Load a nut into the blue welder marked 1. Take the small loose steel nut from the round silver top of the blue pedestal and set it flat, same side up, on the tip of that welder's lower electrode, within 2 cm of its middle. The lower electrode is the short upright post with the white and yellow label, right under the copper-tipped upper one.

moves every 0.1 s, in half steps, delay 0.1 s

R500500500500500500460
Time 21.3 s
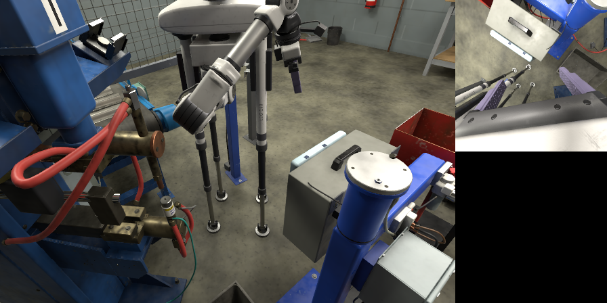C538 R548586440527596508488511401110e471588403

R502500494498504500460
R507502486496508498460e482486507
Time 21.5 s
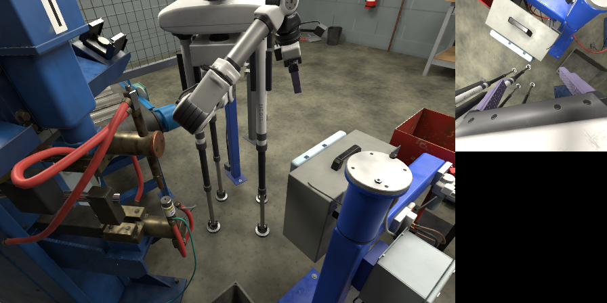C538 R548586440527596508488511401110e471588403

R513506475492516496500e463476514
R520508461488526493460e457462524
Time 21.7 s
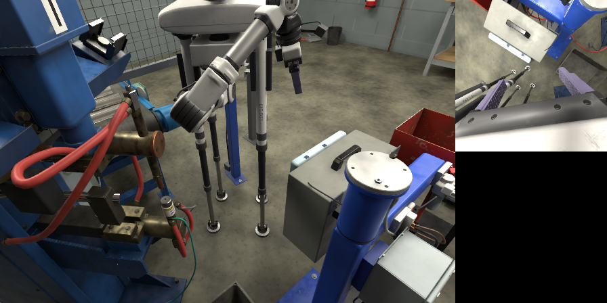C538 R550587437528596503482508402093e467585404

R525510451484532491460e452454529
R527510447484534491462e465458526
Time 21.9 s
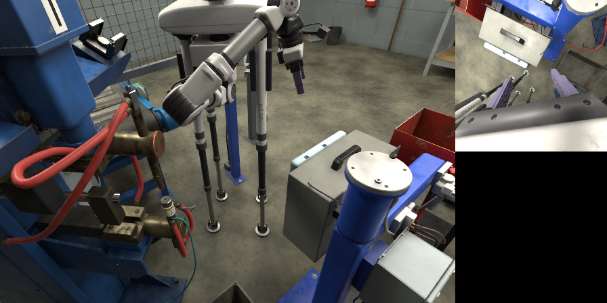C538 R552588433530595497473505404072e465583406

R527510449484534491500
R527512449483534489500
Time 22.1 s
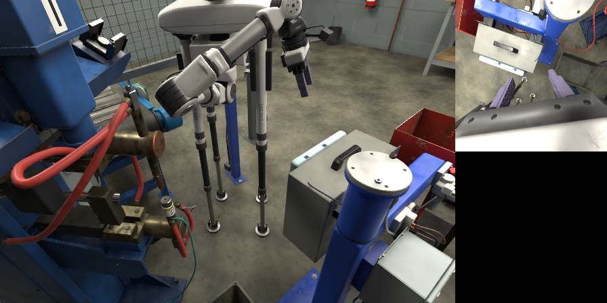C538 R555589428532594487461501408062e461578409

R527514447483534489500e504492502
R527514447482534491500e512494499
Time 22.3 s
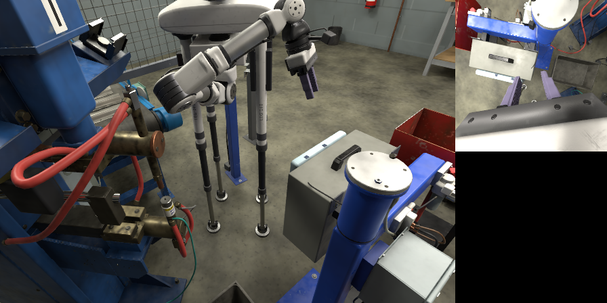C538 R558590421534591475447496415041e460575410

R527514449484534491500e512486505
R525514449484534491500e510478509
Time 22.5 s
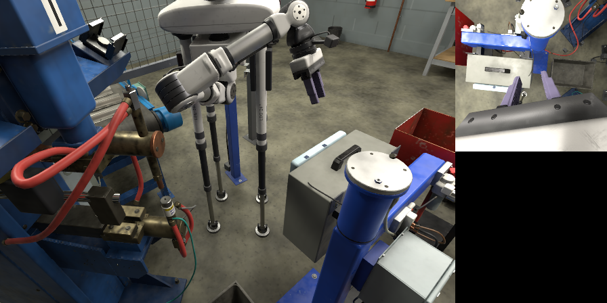C538 R560592416533589467439494421041e461575410

R525514449482534491500e516478507
R527514449482534491500e530498492
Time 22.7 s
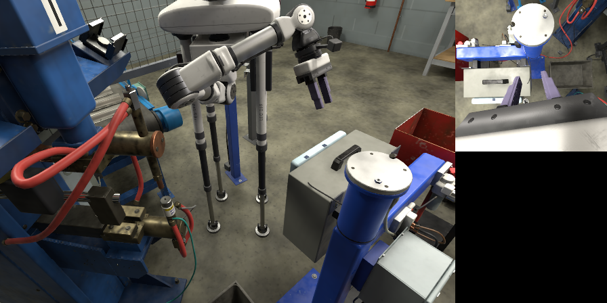C538 R563593411531586459429491430041e462572411

R527516449482534491500e539506486
R527516449482534491500e536494494
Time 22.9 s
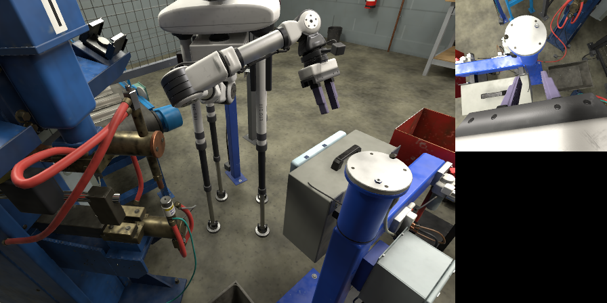C538 R566595405528582450421490440041e465572410

R525516449482534491500
R525518451482534491500e540490498
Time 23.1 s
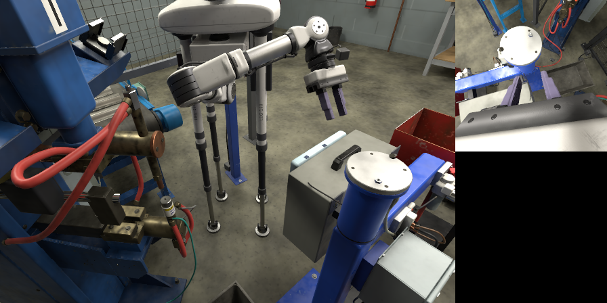C538 R569597400523578441413489451041e469571409

R527520451484534491500e548500493
R527520451484534491500e550500495
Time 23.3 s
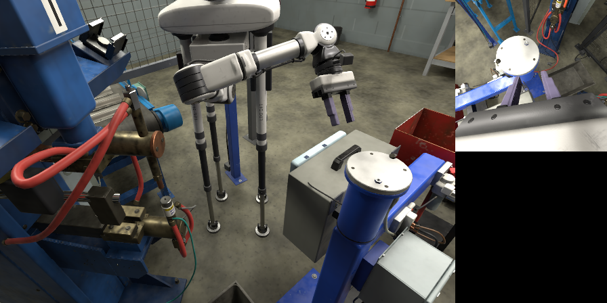C538 R571599394518573434407490464041e473570409

R525520451482534491500e552496499
R525520451482534491500
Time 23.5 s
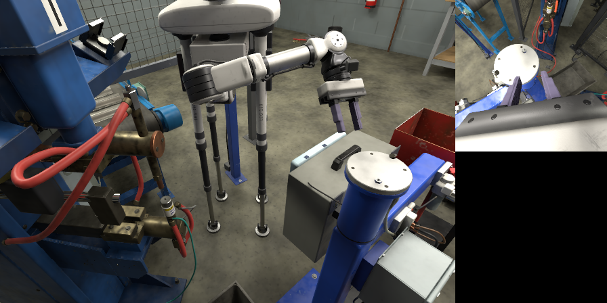C538 R575601388509567427402492480041e482570409

R525520451484534491500
R527520451484532491500
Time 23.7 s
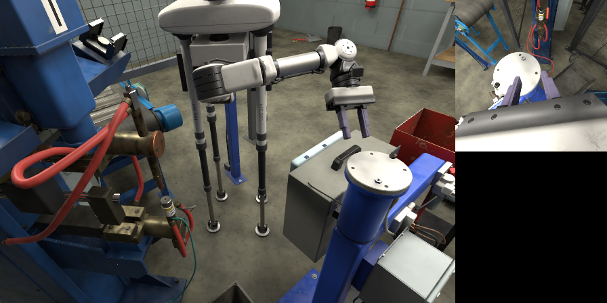C538 R577603384504564423401493490041e485570409

R524520457484528493500
R518518465486524495500
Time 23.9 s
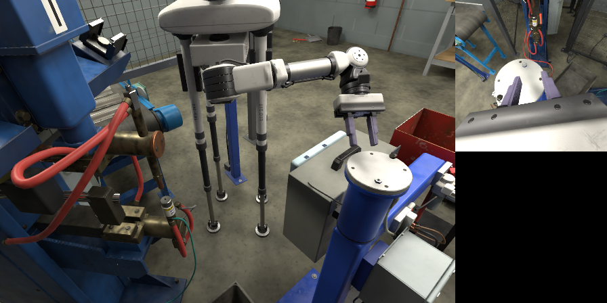C538 R580606377495558419400497504041e494571409

R513512475490518495500
R509508484494512496500
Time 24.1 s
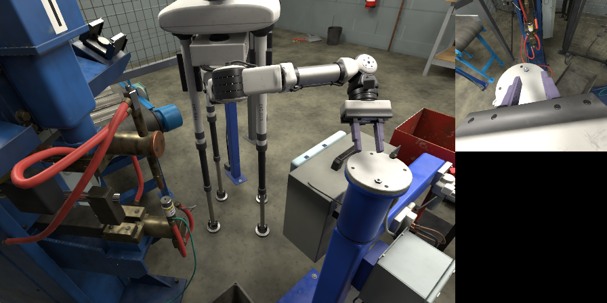C538 R582607374489555417401499512041e499572409

R504504492498506498500
R502502496
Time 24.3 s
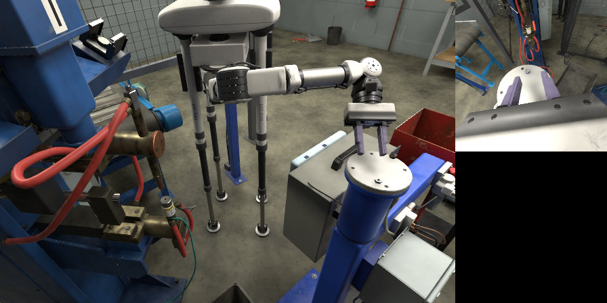C538 R582608373488555417401500515041e500572409

hold
hold
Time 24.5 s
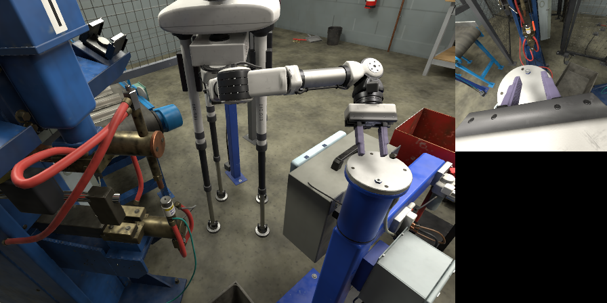C538 R583608373488555417401500515041e500572409

hold
R500502494500498500487
R501506484500496500500
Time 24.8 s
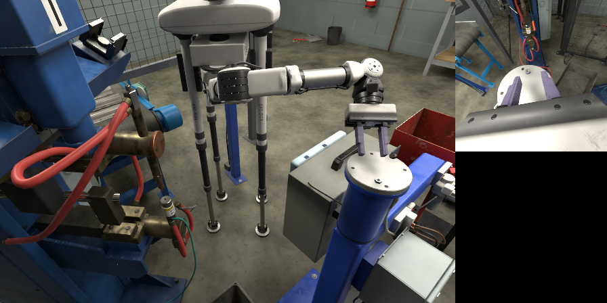C538 R583608373488555417401500514041e500572409

R504514470500490500500
R504520458500486500500
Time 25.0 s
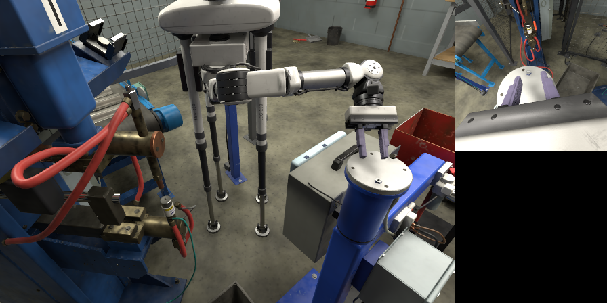C538 R583609371490555417401500512031e499573408

R504524456500486500500
R504526462500486498500
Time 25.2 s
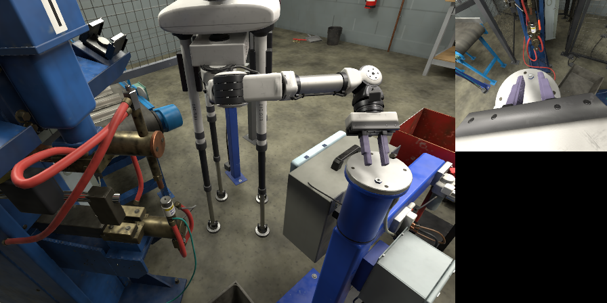C538 R584612365495555416400500506028e496575407

R502524472500488498500e481524487
R501522482500492500500e487528487
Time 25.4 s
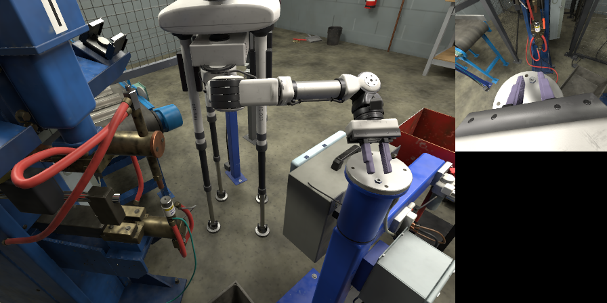C538 R584614362498555416400500502028e495576406

R501518490500496500500e493530488
R500512494500496500500e495526490
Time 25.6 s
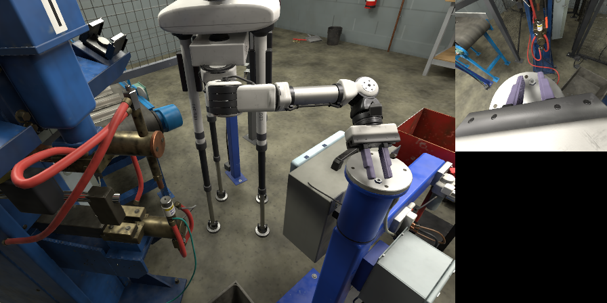C538 R584616360500555416400500499028e493581404

R500504496
hold
